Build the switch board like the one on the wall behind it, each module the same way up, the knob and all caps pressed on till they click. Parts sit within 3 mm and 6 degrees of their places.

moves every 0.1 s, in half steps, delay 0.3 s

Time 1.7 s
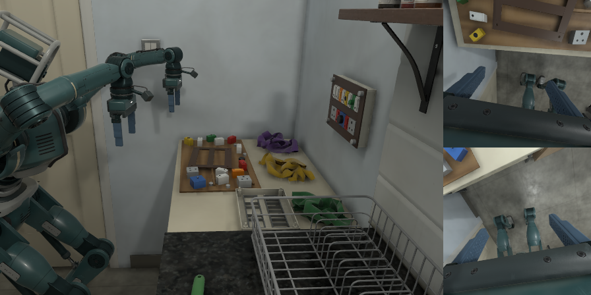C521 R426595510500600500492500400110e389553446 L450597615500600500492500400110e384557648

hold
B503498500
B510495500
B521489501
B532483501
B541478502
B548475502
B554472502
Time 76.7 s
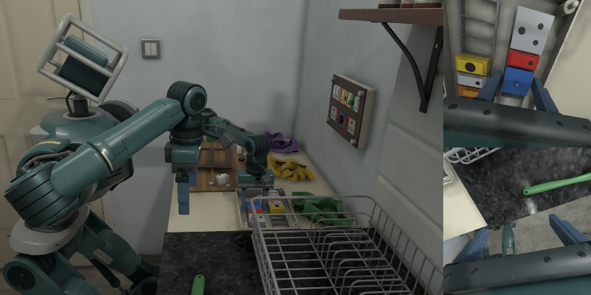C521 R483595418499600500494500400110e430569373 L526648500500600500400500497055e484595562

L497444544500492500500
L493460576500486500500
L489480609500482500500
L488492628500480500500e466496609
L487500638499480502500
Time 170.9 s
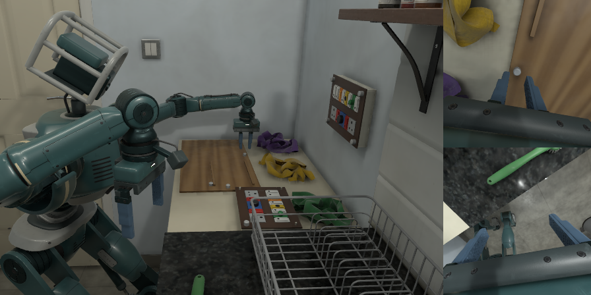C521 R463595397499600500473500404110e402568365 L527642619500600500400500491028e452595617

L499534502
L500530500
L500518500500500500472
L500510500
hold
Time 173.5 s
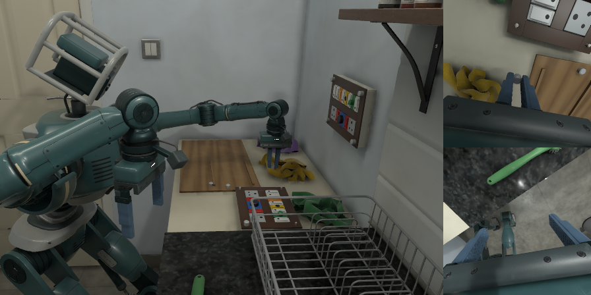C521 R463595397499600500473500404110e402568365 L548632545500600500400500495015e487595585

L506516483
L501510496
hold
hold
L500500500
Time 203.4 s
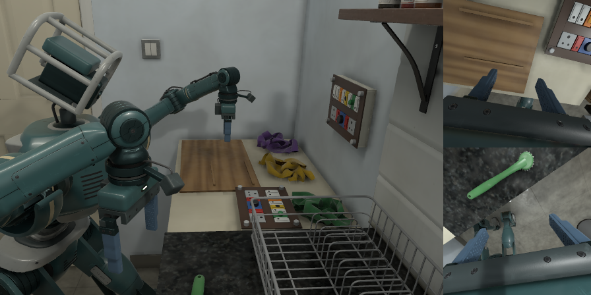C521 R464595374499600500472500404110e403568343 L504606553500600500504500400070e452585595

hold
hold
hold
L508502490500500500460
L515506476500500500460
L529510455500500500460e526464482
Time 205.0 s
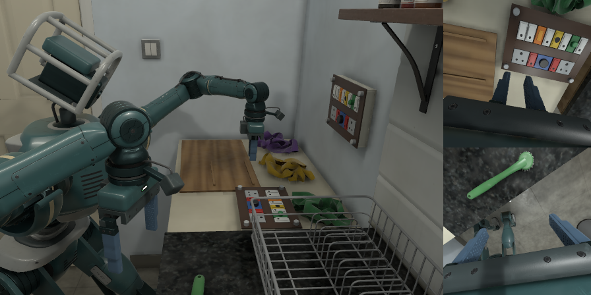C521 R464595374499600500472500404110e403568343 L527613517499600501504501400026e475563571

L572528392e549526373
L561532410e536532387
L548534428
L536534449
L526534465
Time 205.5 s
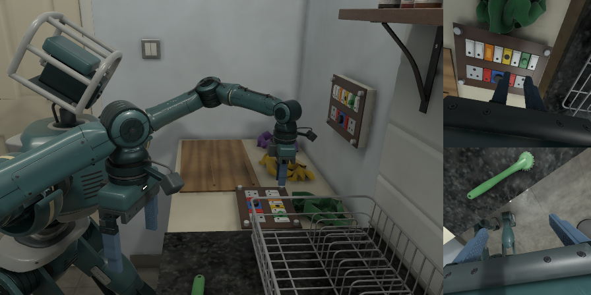C521 R464595374499600500472500404110e403568343 L546620487499600500504500400026e491564538

L518540479
L511542487
L507536494
L503524497
L500512500
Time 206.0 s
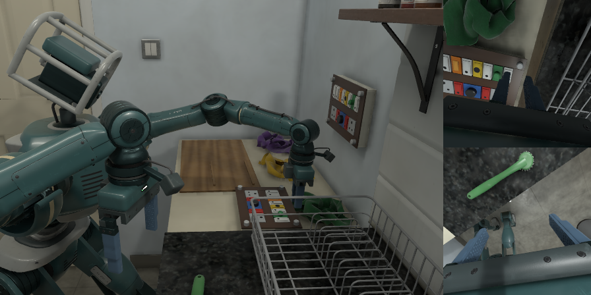C521 R464595374499600500472500404110e403568343 L554630473499600500504500400026e496573520

L500504500
hold
hold
hold
L500508500
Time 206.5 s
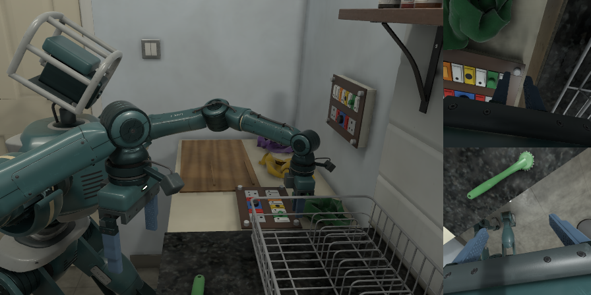C521 R464595374499600500472500404110e403568343 L555635472500600500504500400026e497576519

L500518500
L500530500
L500536500
L499532502e502510501
L500520500e501504498
L500508500e498498499
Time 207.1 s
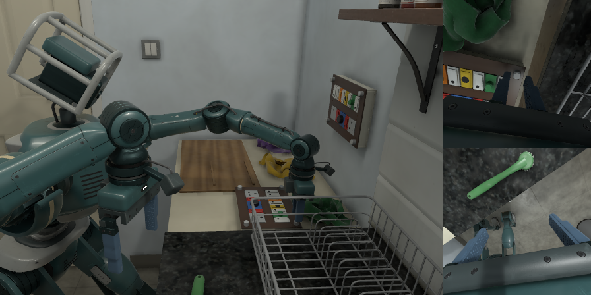C521 R464595374499600500472500404110e403568343 L555640472500600500504500400026e497578519

Le500500500
hold
L500500500500500500474
hold
L500502500
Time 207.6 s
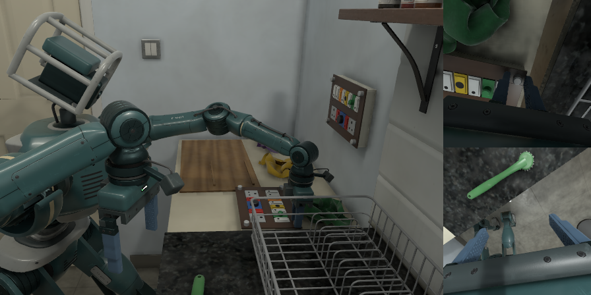C521 R464595374499600500472500404110e403568343 L555644472500600500504500400026e497579519

hold
hold
hold
L500498500
L500496500
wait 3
L500494500
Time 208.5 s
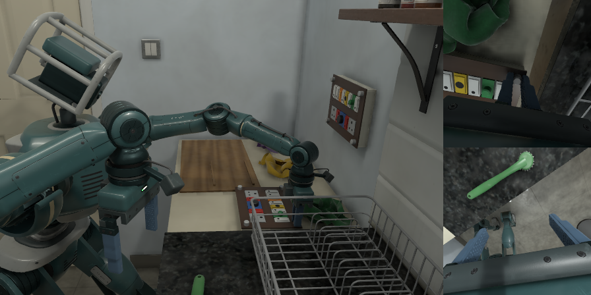C521 R464595374499600500472500404110e403569343 L555644472500600500504500400015e497579519

L500492500
L500490500
hold
L500494500
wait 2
L500498500
L500502500
L500504500
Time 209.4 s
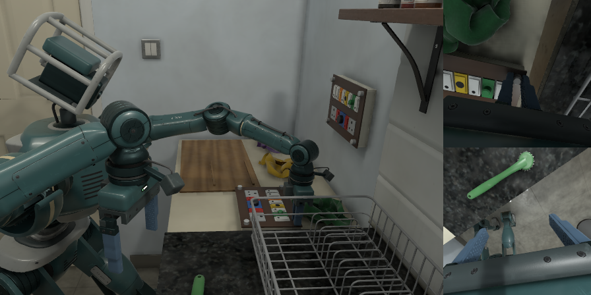C521 R464595374499600500472500404110e403568343 L555643473500600500504500400015e497579520

L500504500
L498502499
hold
hold
hold
hold
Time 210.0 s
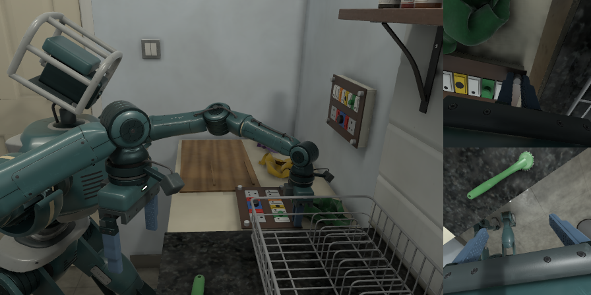C521 R464595374499600500472500404110e403568343 L555644472500600500504500400015e497579519

L500500500500500500510
L500500500500500500506
hold
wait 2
L500488500
L500478500
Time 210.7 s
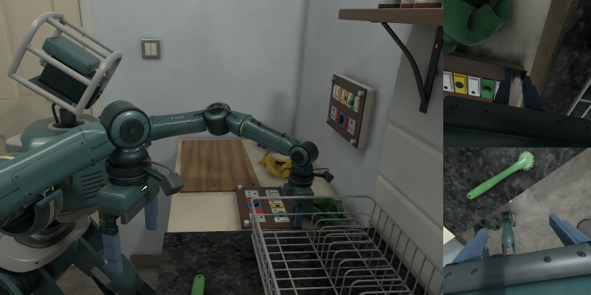C521 R464595374499600500472500404110e403569343 L555644472500600500504500400021e497579519

L500480500
hold
hold
L500500500500500500486
hold
hold
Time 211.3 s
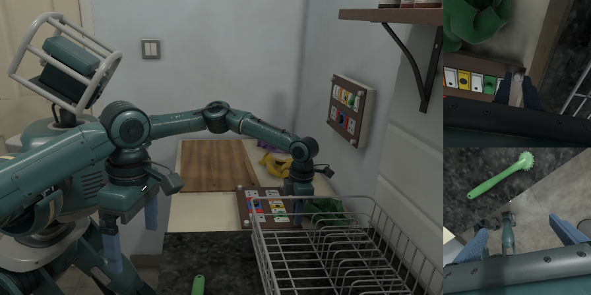C521 R464595374499600500472500404110e403568343 L555640472500600500504500400021e497578520

hold
hold
L500508500
L500518500
L500526500
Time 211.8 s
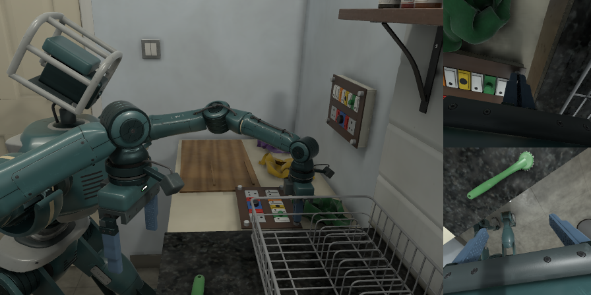C521 R464595374499600500472500404110e403568343 L555640472500600500504500400004e497578520

L500536500
L499544502
L499550502
hold
L499552502
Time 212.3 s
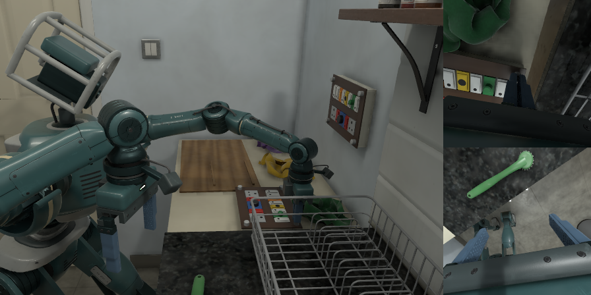C521 R464595374500600500472500404110e403568343 L555641472501600499504499400004e497579520

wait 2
L499556502
L499560502
L499564502
L499568502
hold
L499568502502502505500
hold
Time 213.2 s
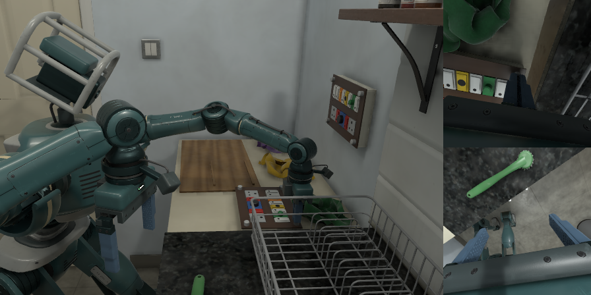C521 R463594374500600500472500404110e403569343 L555641472502600499504499400004e497579520

hold
L499576502
L499582502
hold
L509510499499500502500
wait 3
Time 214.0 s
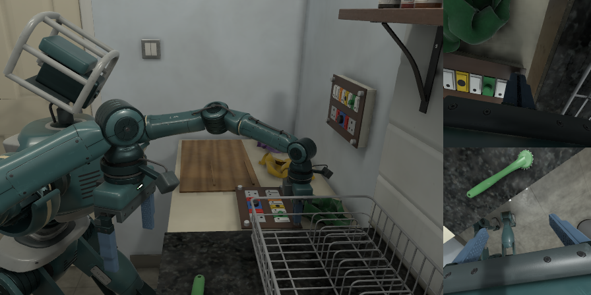C521 R463594374500600500472500404110e403568343 L555641472502600499504499400004e497580520

hold
L493508502503500503500
L490504503505500504519
L491504501
R500502500
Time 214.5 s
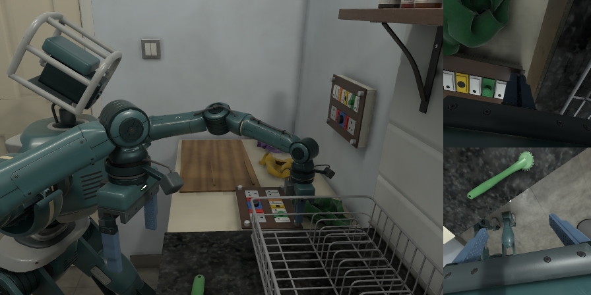C521 R464595374499600500472500404110e403568343 L556641472502600498504498400004e497580520

hold
hold
L500510500
L500522500
L500524500
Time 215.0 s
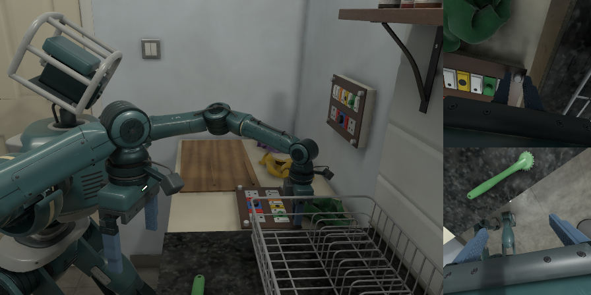C521 R464595374499600500472500404110e403569343 L555642472500600500504500400023e497579520

L500518500
L500516500
L500520500
L500520500502500501478
hold
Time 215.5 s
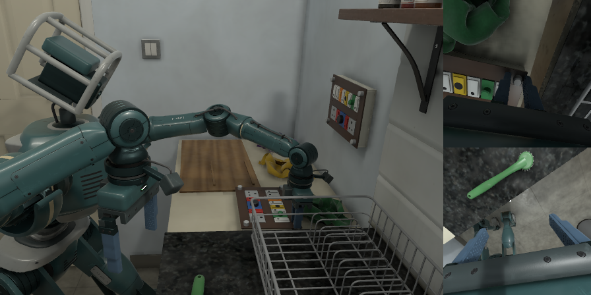C521 R464595374499600500472500404110e403568343 L555645472500600500504500400023e498581520

L499522502
hold
hold
hold
hold
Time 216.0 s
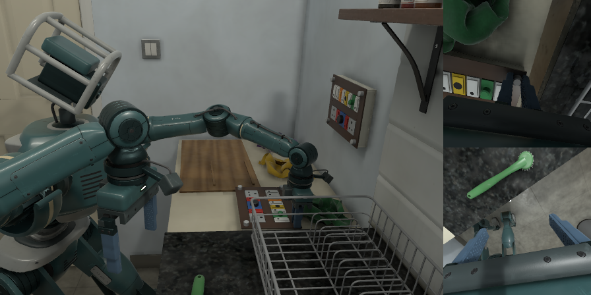C521 R464595374499600500472500404110e403569343 L555645472501600500504500400015e498581520

hold
L499520502503500499500
L499520502501500496500
L499520502502500494500
L499520502502500490500e500488513
L499520502502500490500
L499520502501500492500
L499520502503502493500
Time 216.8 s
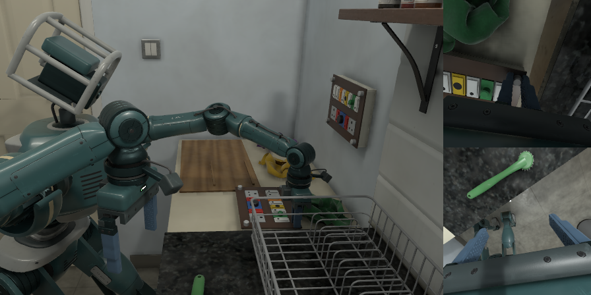C521 R464595374499600500472500404110e403569343 L555644472504600500504500400015e498580522

L499520502503502493500
L499520502502500494500
L499520502501500496500
hold
hold
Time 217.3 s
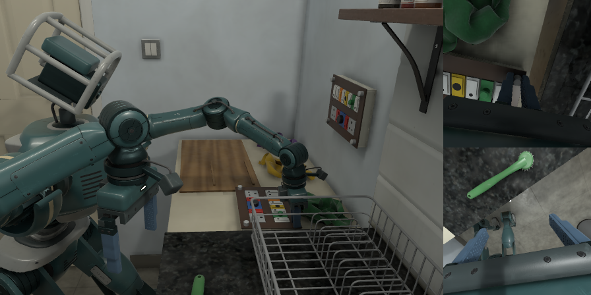C521 R464595374499600500472500404110e403569343 L555644472513599500504500400015e497576525

L499518502502500505500
L499514504501500509500
L499510504501500515500
L499504504502500518500
L499496504501500515500
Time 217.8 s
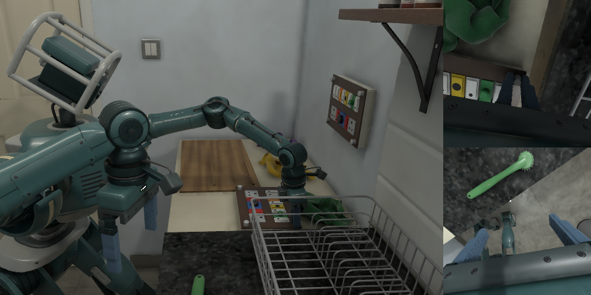C521 R464595374499600500472500404110e403569343 L555644472513599500504500400015e497576525

L499488502500500511500
L499476502500500506500
L500472500
L501476498
L501484498
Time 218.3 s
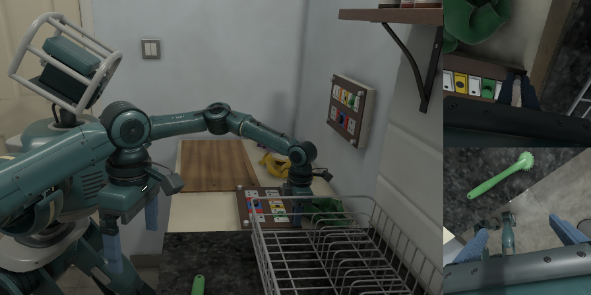C521 R464595374499600500472500404110e403569343 L555643473500600500504500400015e497579521

hold
hold
hold
hold
hold
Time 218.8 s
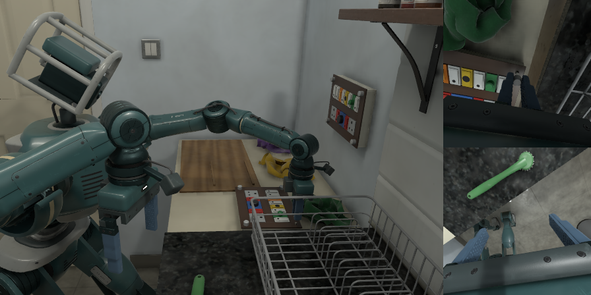C521 R464595374499600500472500404110e403568343 L555638473500600500504500400015e497578520

hold
L498512499
L498522499
L500526500
L500522500
L500518500
L500516500
hold
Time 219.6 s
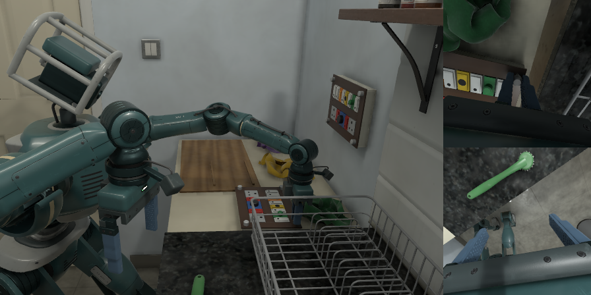C521 R464595374499600500472500404110e403569343 L555642472500600500504500400015e497579520

hold
L500504500500500500510
L500504500500500500506
L500502500
L499488497e501488492
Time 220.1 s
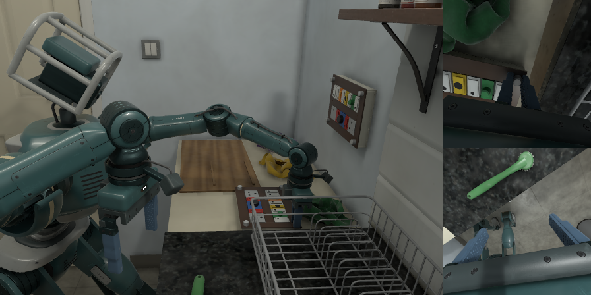C521 R464595374499600500472500404110e403569343 L555645472500600500504500400016e498581521

L500476500
L501474498500500500500
L502486501
L500494500
L500498500
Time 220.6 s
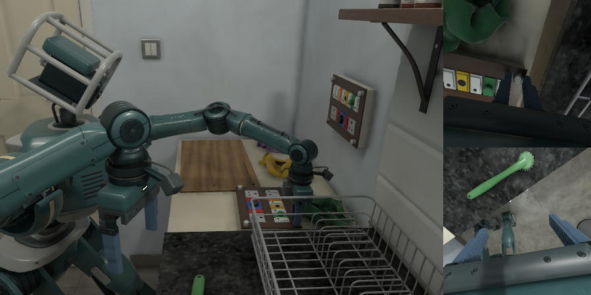C521 R464595374499600500472500404110e403568343 L555642472500600500504500400021e497579520

hold
L500500500500500500486
L500500500
hold
hold
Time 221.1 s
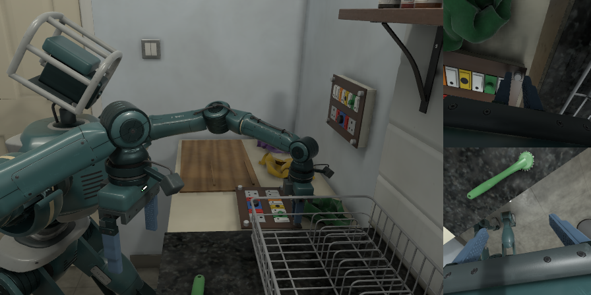C521 R464595374499600500472500404110e403568343 L555640472500600500504500400020e497578520

L500502500
L500508500
L500514500
L500520500
L500528500
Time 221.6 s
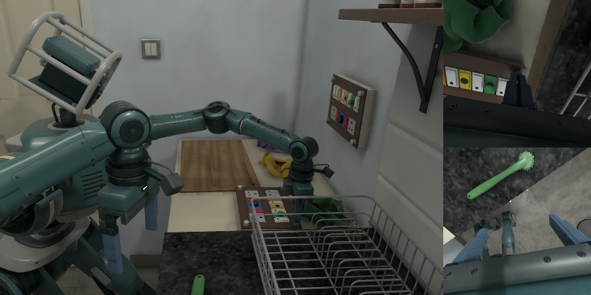C521 R464595374499600500472500404110e403568343 L555640472500600500504500400004e497578520

L499538502
L499546502
L499552502
L499556502
L499558502
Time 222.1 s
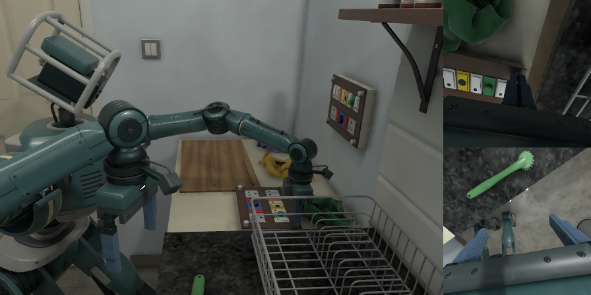C521 R464595374500600500472500404110e403568343 L555642472501600499504499400004e497579520

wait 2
L499546502
L499532502
L499506502
L497478501e498482495
L497444503
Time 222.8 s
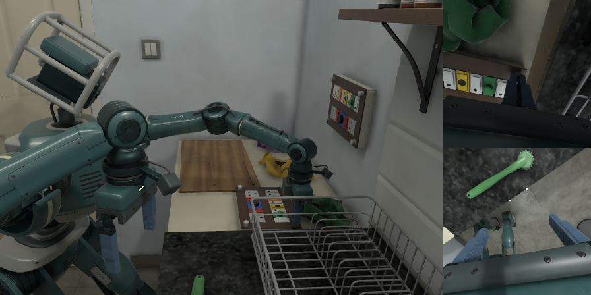C521 R464595374500600500472500404110e403569342 L555642472501600499504499400004e497580521

L496416511500500500540
L486420542500500500540
L476434574500500500540
L465452604500500500540e473454612
L460468618500500500540e465466622
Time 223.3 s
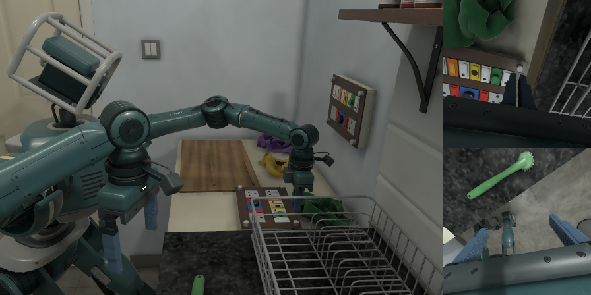C521 R464595374499600500472500404110e403569343 L554630474500600500504500400010e496574521

L458482625499500502538e458482623
L459488628e452494617
L456490629e446502610
L457488627
L457488627
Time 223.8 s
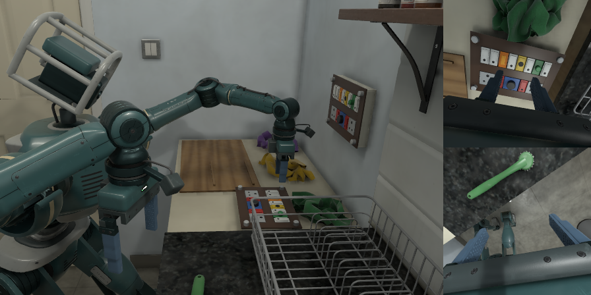C521 R464595374499600500472500404110e403568343 L545620503500600500504500400055e489565549

L459488628
L460490624
L461490616e439530565
L468492597
L476492574
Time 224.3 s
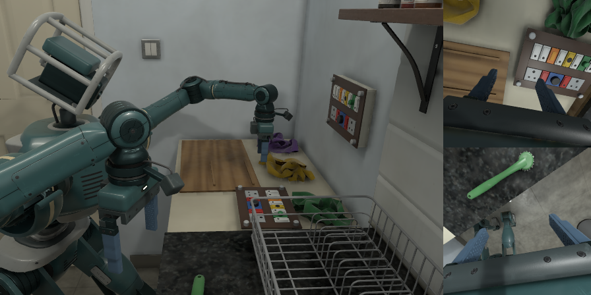C521 R464595374499600500472500404110e403569343 L534616536500600500504500400070e473569576

L486496548
L492498527
L496498511
L499498504
hold
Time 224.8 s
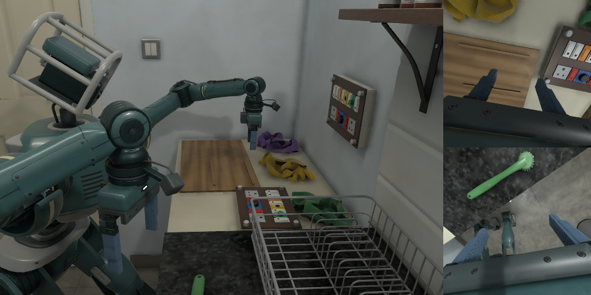C521 R464595374499600500472500404110e403569343 L527614557500600500504500400070e461576588

hold
hold
hold
hold
hold
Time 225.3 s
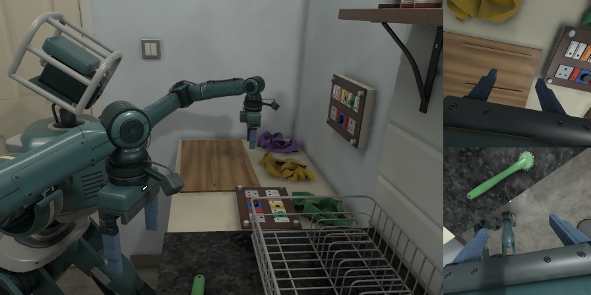C521 R464595374499600500472500404110e403569343 L527614557500600500504500400070e461577589

hold
hold
hold
hold
